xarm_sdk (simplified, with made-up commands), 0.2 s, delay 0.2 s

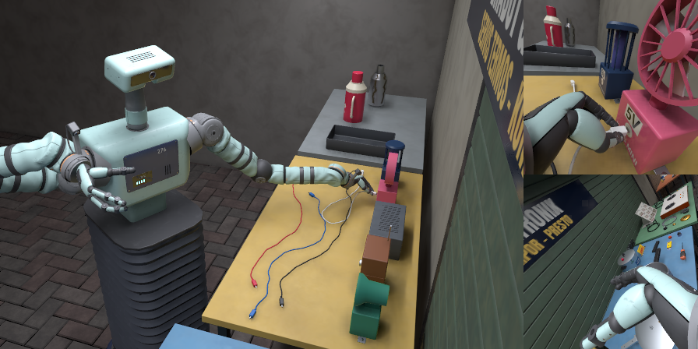R 452 -254 531, 63 77 -12, 72 -63 -27, 81, tips 13 -10 103, 18 89 104, 3 90 105. L 358 818 45, 68 40 -62, 53 -85 5, 2, tips 12 -29 104, 13 -49 105, 6 -38 52. Base. Camera 1264 -604 1033, -65 58 -49, 67 74 1
right.set_servo_cartesian([452.4, -253.5, 530.6, -113.4, -72.7, -16.9])
right.set_gripper_position(850)
right.move_thumb(12.6, -10.3, 103.3)
right.move_index(17.8, 89.0, 104.3)
right.move_middle(3.4, 89.6, 105.3)
left.set_servo_cartesian([358.4, 817.5, 45.3, 175.8, -51.9, 35.4])
left.set_gripper_position(17)
left.move_thumb(11.6, -29.2, 103.6)
left.move_index(13.3, -48.7, 105.2)
left.move_middle(5.6, -38.0, 52.5)
base.move(0.0, 0.0, 0.0)

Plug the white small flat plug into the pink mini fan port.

right.set_servo_cartesian([453.6, -253.1, 530.3, -113.5, -72.6, -16.8])
left.set_servo_cartesian([362.2, 817.9, 44.0, 175.8, -51.9, 34.9])
left.set_gripper_position(0)
left.move_thumb(15.1, -46.5, 96.9)
left.move_index(16.4, -30.5, 96.7)
left.move_middle(5.5, -38.0, 52.3)
